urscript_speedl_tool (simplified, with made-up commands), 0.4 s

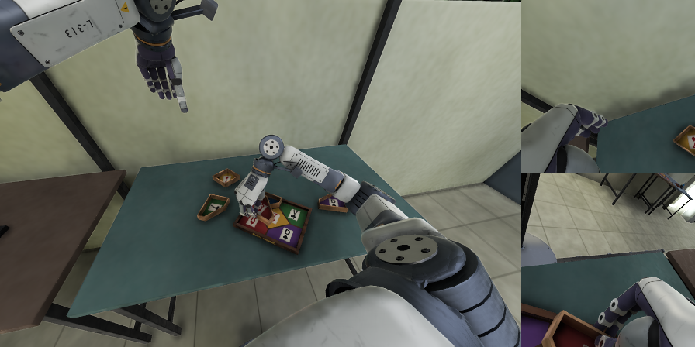R -23 472 343, 2 100 2, -66 2 -75, 0, tips 15 39 124, 24 51 126, 6 53 125, -10 43 56, -22 42 51. L -210 151 452, 0 100 0, 54 0 -84, 96, tips 15 12 123, 21 -106 124, 4 -106 125, -13 -107 122, -28 -104 102. Base. Camera 562, 0 66 75, 100 0 0

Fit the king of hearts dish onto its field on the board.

right: speedl(in_tool([-0.003, 0.053, 0.012, 0.01, -0.01, -0.61]), a=5)
right: rq_move(255)
right: set_thumb([0.000, 0.000, 0.000])
right: set_index([0.000, 0.000, 0.000])
right: set_middle([0.000, 0.000, 0.000])
right: set_ring([0.000, 0.000, 0.000])
right: set_little([0.000, 0.000, 0.000])
left: speedl(in_tool([0.000, 0.000, 0.000, 0.00, 0.00, 0.00]), a=5)
left: rq_move(0)
left: set_thumb([0.000, 0.000, 0.000])
left: set_index([0.000, 0.000, 0.000])
left: set_middle([0.000, 0.000, 0.000])
left: set_ring([0.000, 0.000, 0.000])
left: set_little([0.000, 0.000, 0.000])
set_base([0.000, 0.000, 0.000])
